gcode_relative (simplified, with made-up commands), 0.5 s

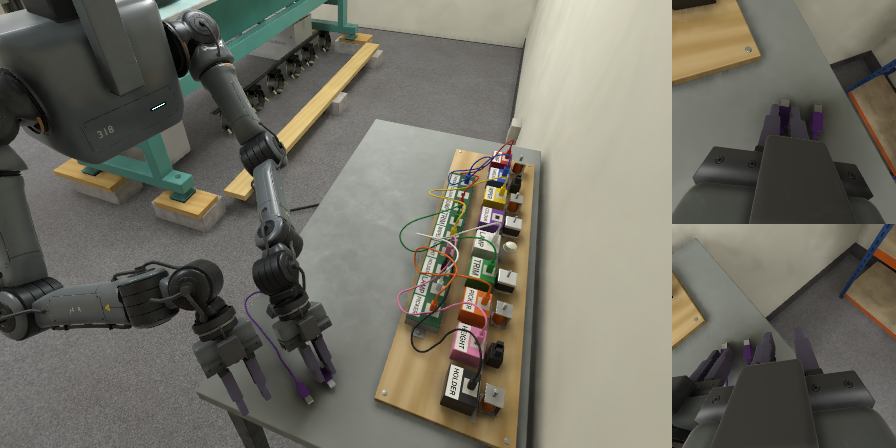R 642 -266 86, 66 -25 -71, -35 -94 0, 30. L 690 -139 18, 67 -24 -70, -34 -94 0, 15. Base. Camera 900 -408 734, -40 60 -69, 83 56 0

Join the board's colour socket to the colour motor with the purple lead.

T1 G91 G1 X0.3 Y4.6 Z0.0
T2 G91 G1 X1.9 Y4.6 Z10.0 A0.0 B0.0 C0.0 S0.0
